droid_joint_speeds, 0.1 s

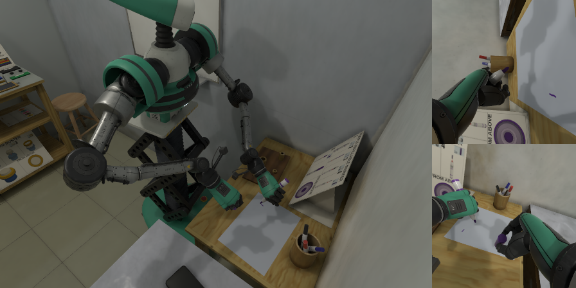R joints 45 75 -78 128 17 -50 102, 415 -208 152, 11 32 -94, 95 -30 1, 10, tips 16 28 124, 15 60 125, 6 45 63, -10 43 56, -22 42 51. L joints 47 12 -82 73 -15 -39 25, 560 -72 78, 67 23 -70, -44 89 -14, 0, tips 27 -61 112, 22 -42 63, 6 -40 63, -10 -38 59, -21 -37 56. Torso joints 319. Base. Camera 588 -732 916, -33 68 -66, 89 45 1

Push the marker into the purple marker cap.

[-0.01, -0.01, -0.01, -0.02, -0.01, 0.01, 0.01, 1.00, 0.000, 0.000, 0.000, 0.000, 0.000, 0.000, 0.000, 0.000, 0.000, 0.000, 0.000, 0.000, 0.000, 0.000, 0.000, -0.49, 0.23, 0.61, 0.15, -0.64, 0.39, 1.03, 1.00, 0.000, 0.000, 0.000, 0.000, 0.000, 0.000, 0.000, 0.000, 0.000, 0.000, 0.000, 0.000, 0.000, 0.000, 0.000, 0.006, 0.000, 0.000, 0.00]
